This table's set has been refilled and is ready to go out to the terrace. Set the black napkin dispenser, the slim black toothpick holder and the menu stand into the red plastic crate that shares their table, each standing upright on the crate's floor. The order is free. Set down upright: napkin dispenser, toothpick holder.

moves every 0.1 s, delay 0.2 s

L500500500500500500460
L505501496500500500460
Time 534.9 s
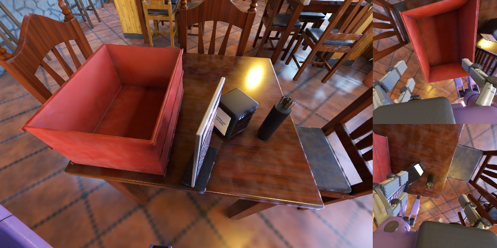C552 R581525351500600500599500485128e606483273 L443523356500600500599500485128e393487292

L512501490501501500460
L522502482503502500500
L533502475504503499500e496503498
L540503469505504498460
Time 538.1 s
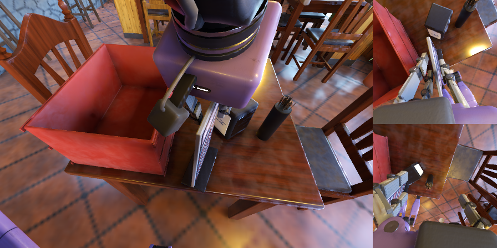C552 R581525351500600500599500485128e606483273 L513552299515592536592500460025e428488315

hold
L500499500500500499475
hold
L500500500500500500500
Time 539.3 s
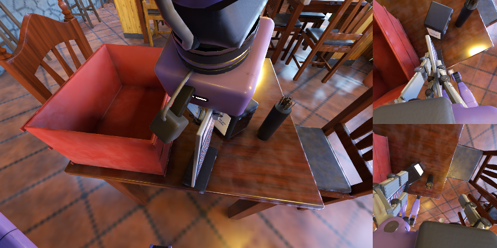C553 R581525351500600500599500485128e606483273 L513552299516592535592500460007e428489315

L500465500
L500457500e495481487
L500453500e496479486
L500451500501499500500e498480487
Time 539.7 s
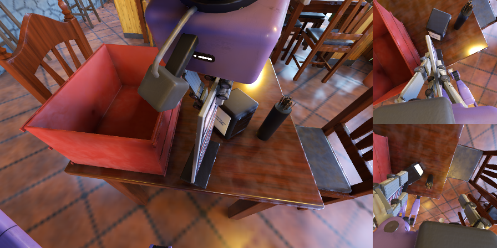C553 R581525351500600500599500485128e606483273 L513538299515592535592500460007e426483311

L500451500e500482488
L499452501501499499500e501483487
L497452502501498499500e500484488
L493453503501497500500e499486489
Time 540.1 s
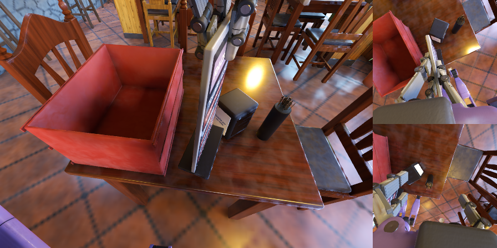C553 R581525351500600500599500485128e606483273 L512516299515592535592500461007e425475306

L489455504501497500500e497488489
L484463505501497500500e491492489
L481473506e487496490
L482484506501498500500
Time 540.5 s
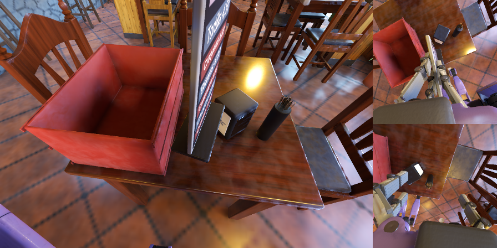C552 R581525351500600500599500485128e606483273 L507497301513592536594500465007e423470301

L487491505
L494497502
hold
hold
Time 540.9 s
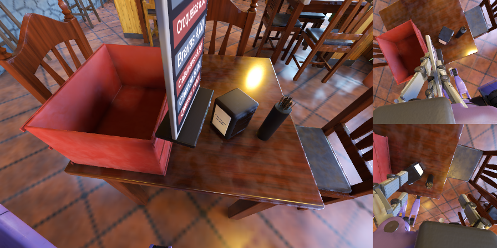C552 R581524351500600500599500485128e606483273 L502492303513592537594500466007e419470299

hold
L491498503
L481498506500499500500
L468498511499497499500
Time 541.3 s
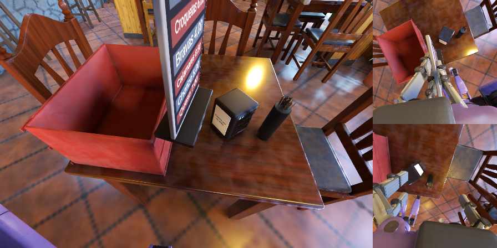C552 R581525351500600500599500485128e606483273 L500492304513592537594501466007e418471299

L458499514500496500500e465514488
L451499516500496500500e461517484
L449499516500496501500e462519483
L449499516500496501500e464520482
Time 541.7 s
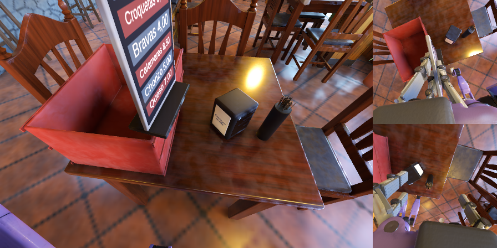C553 R581525351500600500599500485128e606483273 L483492310512592537596500471007e403477294

L450499517500496501500e467519480
L450499517500496500500
L449499517500496500500
L449499516500496501500
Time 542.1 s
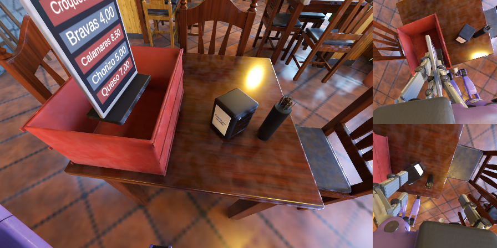C552 R581525351500600500599500485128e606483273 L461492318510592538597500476007e388486286

L450502516500496501500e477514475
L454512515500496500500e476516471
L460524513500497500500
L471538510500497501500
